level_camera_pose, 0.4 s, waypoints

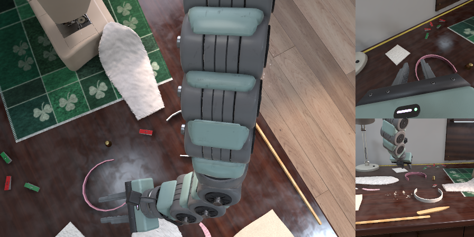R -174 826 -54, -79 60 -12, -15 0 99, 37. Camera 892, 0 98 21, 100 0 0
R456707236421560488485500599037

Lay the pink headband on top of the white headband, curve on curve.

R455718235420559488485500599037
